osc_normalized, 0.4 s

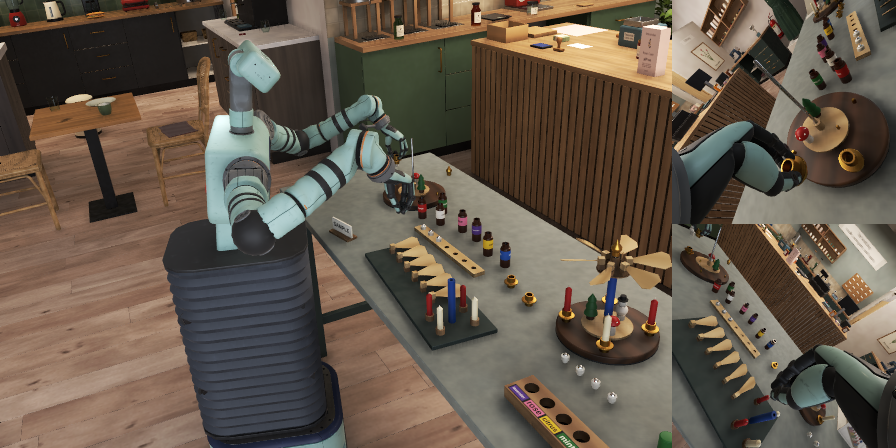R 412 -373 303, 0 0 -100, 91 42 0, 0, tips 12 36 104, 18 44 105, 3 41 105. L 538 413 126, -1 0 -100, -88 48 1, 14, tips 13 -26 104, 18 -52 106, 3 -52 105. Base. Camera 203 -1643 928, 4 89 -45, 99 -9 -10

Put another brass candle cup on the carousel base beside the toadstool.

[0.002, -0.002, -0.001, 0.000, 0.000, 0.000, 1.00, 0.000, 0.000, 0.000, 0.000, 0.000, 0.000, 0.000, 0.000, 0.000, 0.470, -0.027, -0.150, -0.003, -0.002, 0.084, 1.00, 0.000, 0.000, 0.000, 0.000, 0.000, 0.000, 0.000, 0.000, 0.000, 0.000, 0.000, 0.000]
